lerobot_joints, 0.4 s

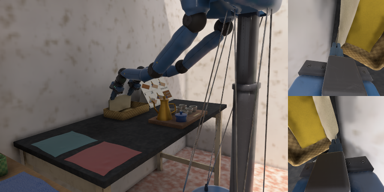R joints -11 42 49 -7 -58 -76, 780 -98 937, 55 0 -83, 83 0 55, 2. L joints -11 42 49 -7 -58 -77, 781 98 938, 56 -1 -83, -83 1 -56, 2. Torso joints 737. Base. Camera -400 1276 1255, 59 -78 -18, -80 -60 -3
{"right_j1.pos": -11.5, "right_j2.pos": 41.7, "right_j3.pos": 49.3, "right_j4.pos": -7.2, "right_j5.pos": -58.0, "right_j6.pos": -76.4, "right_grip.pos": 2, "left_j1.pos": -11.4, "left_j2.pos": 42.0, "left_j3.pos": 48.9, "left_j4.pos": -7.0, "left_j5.pos": -57.8, "left_j6.pos": -77.2, "left_grip.pos": 2, "t1.pos": 737.2, "forward.pos": 0.0, "left.pos": 0.0, "turn_left.pos": 0.0}

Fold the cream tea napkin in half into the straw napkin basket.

{"right_j1.pos": -11.7, "right_j2.pos": 39.5, "right_j3.pos": 50.0, "right_j4.pos": -6.6, "right_j5.pos": -59.3, "right_j6.pos": -76.4, "right_grip.pos": 0, "left_j1.pos": -11.5, "left_j2.pos": 39.8, "left_j3.pos": 49.6, "left_j4.pos": -6.3, "left_j5.pos": -59.2, "left_j6.pos": -77.2, "left_grip.pos": 0, "t1.pos": 737.2, "forward.pos": -0.1, "left.pos": -0.1, "turn_left.pos": 0.0}
